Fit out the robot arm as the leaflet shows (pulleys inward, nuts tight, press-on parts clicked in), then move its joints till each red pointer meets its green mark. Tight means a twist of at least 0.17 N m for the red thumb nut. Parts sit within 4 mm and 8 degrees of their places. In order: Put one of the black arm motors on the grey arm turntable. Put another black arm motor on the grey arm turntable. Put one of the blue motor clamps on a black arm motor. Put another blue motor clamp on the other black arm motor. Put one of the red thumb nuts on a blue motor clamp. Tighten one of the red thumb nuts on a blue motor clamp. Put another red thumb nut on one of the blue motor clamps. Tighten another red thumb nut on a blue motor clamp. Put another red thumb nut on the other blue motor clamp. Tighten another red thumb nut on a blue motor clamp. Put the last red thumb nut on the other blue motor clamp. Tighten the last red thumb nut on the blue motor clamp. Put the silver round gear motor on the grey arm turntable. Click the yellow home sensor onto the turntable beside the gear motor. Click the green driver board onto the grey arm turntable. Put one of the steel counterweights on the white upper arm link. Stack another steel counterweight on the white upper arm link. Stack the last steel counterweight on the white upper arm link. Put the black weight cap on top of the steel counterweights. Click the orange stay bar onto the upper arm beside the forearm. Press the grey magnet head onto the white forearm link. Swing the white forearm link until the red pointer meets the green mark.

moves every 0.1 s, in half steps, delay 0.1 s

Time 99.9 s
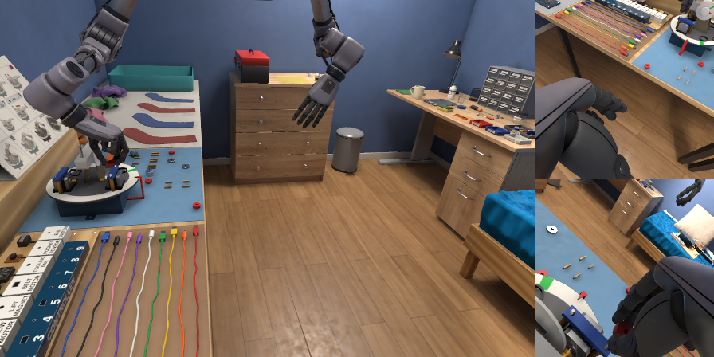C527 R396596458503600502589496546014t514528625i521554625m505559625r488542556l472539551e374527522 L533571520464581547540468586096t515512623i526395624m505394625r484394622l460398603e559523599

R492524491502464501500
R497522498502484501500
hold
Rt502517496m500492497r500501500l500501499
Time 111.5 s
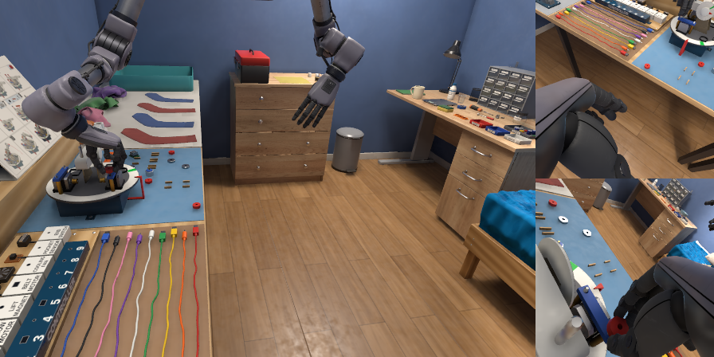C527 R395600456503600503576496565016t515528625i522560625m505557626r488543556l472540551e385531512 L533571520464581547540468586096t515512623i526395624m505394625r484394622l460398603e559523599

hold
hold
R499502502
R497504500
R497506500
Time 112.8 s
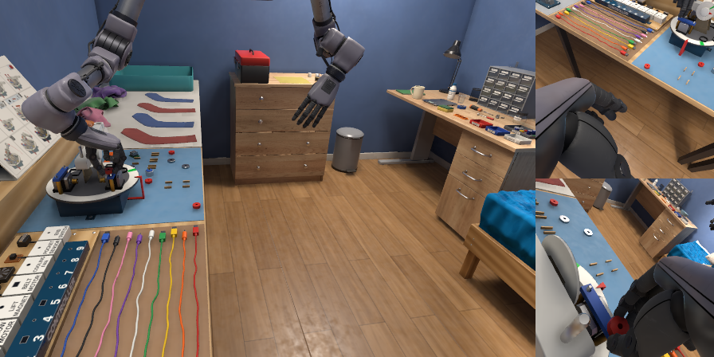C527 R394602456503600503576496565015t515528625i522560625m505557625r488543556l472540551e385531511 L533571520464581547540468586096t515512623i526395624m505394625r484394622l460398603e559523599

R502506501500512500500t502527491i499486495m500488494
R500508500500526497500
R497506500498548499500t502524492i499488495m500489495
R497506500499570502500t503526491i499486495m500488494
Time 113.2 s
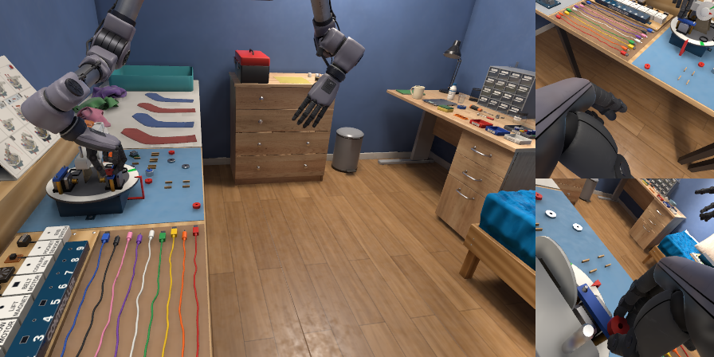C527 R395602456504600502584496554015t515528625i522560625m505557625r488543556l472540551e383531513 L533571519464581547540468586096t515512623i526395624m505394625r484394622l460398603e559523599

R497506500499594502500
R497506500499610502500
R497506500496614502500
R497506500494612505500
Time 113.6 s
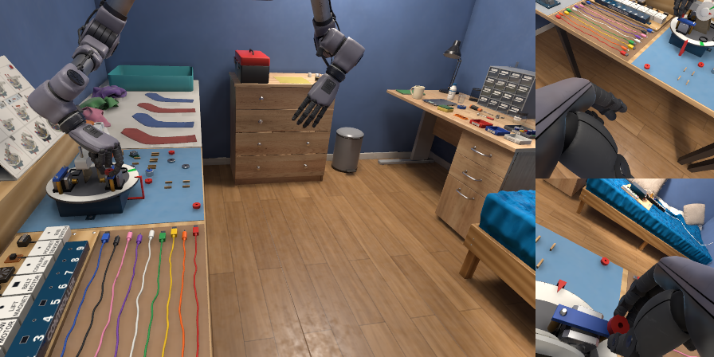C527 R394602455502600500599498483015t515529625i522561625m505557625r488543556l472540551e370525528 L533571519464581547540468586096t515512623i526395624m505394625r484394622l460398603e559523599

R499506502494604505500
R499504502491596506500t502526491i499485494
R499504502489592505500
R499504502488588506500
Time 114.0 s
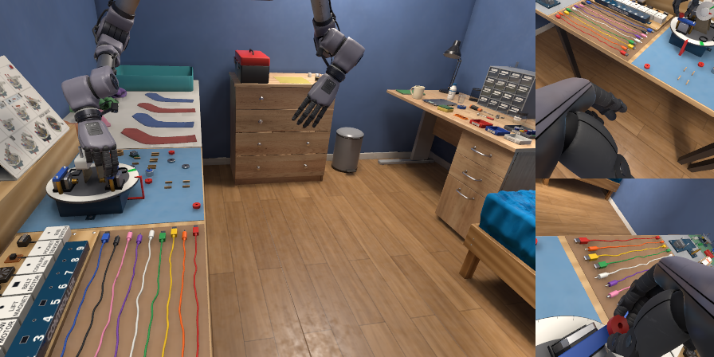C527 R394602455496600496560499420015t515529625i522560625m505557625r488543556l472540551e371525549 L533571520464581547540468586096t515512623i526395624m505394625r484394622l460398603e559523599

R499504502490590507500
R499504502489594505500
R499504502489598502500
R499504502489604502500
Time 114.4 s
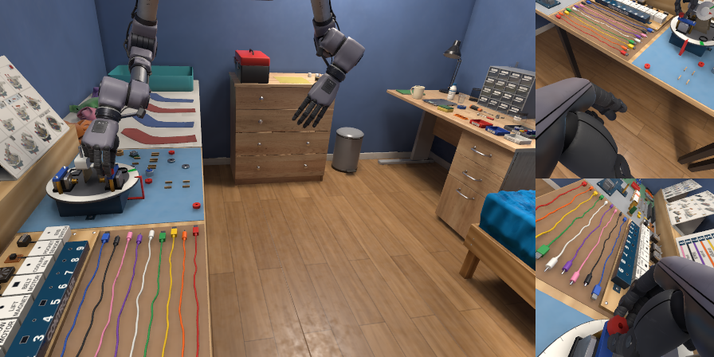C527 R394602455491599494496494400015t515529625i522560625m505557625r488543556l472540551e391532560 L533571520464581547540468586096t515512623i526395624m505394625r484394622l460398603e559523599

R499504502487612501500
R499504502487612501500
R499504502487614501500
R499504502487614501500
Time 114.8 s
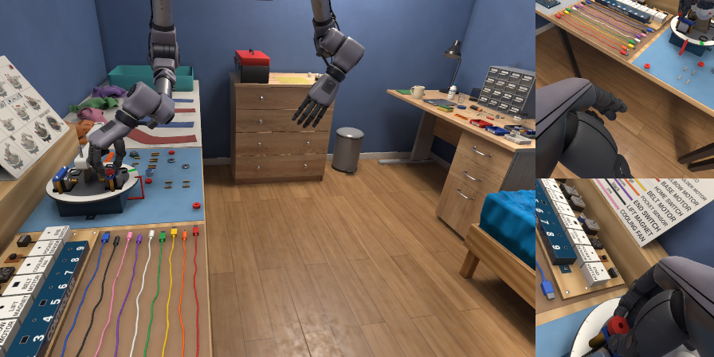C527 R393603456488599496423488437015t514529625i522560625m505557625r488543556l472540551e411538555 L533571520464581547540468586096t515512623i526395624m505394625r484394622l460398603e559523599

R499504502489614502500
R500504503490614500500
R500502503490616500500t505525492i499486495
R500502503490608500500t503512497i499493498m500494498
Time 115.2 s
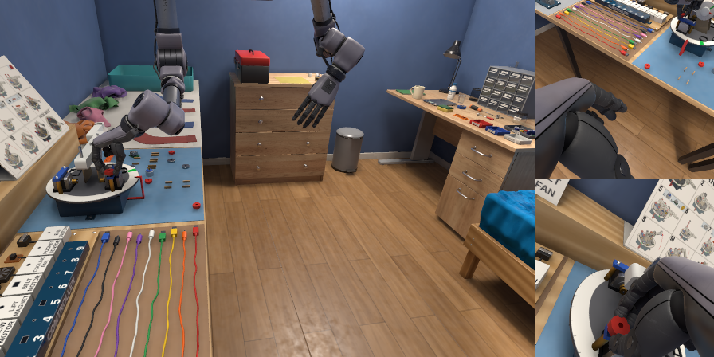C527 R394603456487599498402487518015t513529625i522560625m505557625r488543556l472540551e422541536 L533571519464581547540468586096t515512623i526395624m505394625r484394622l460398603e559523599

R499502502493594500500t499500500i500499500m500500501
R499502502497562500500t499499500i500500499m500501500
R500502500500528500500i500501500
Rt501500500i500502500m500501499
